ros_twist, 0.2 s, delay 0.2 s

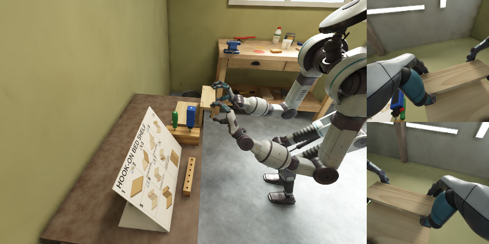R 702 -60 119, 91 42 0, 0 0 100, 67, tips 22 16 153, 30 104 154, 6 104 154. L 704 151 118, 90 -43 0, 0 0 -100, 67, tips 22 -16 153, 30 -104 154, 6 -104 154. Base. Camera 767 1034 727, 10 -78 -62, -99 -14 1

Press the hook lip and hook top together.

right_twist: {linear: {x: -0.003, y: 0.000, z: 0.007}, angular: {x: 0.00, y: 0.00, z: 0.00}}
right_gripper: {position: 0.052}
right_thumb: {thumb_x: 0.000, thumb_y: 0.000, thumb_z: 0.000}
right_index: {index_x: 0.000, index_y: 0.000, index_z: 0.000}
right_middle: {middle_x: 0.000, middle_y: 0.000, middle_z: 0.000}
left_twist: {linear: {x: -0.002, y: 0.000, z: 0.008}, angular: {x: 0.00, y: 0.00, z: 0.00}}
left_gripper: {position: 0.052}
left_thumb: {thumb_x: 0.000, thumb_y: 0.000, thumb_z: 0.000}
left_index: {index_x: 0.000, index_y: 0.000, index_z: 0.000}
left_middle: {middle_x: 0.000, middle_y: 0.000, middle_z: 0.000}
cmd_vel: {linear: {x: 0.000, y: 0.000}, angular: {z: 0.00}}
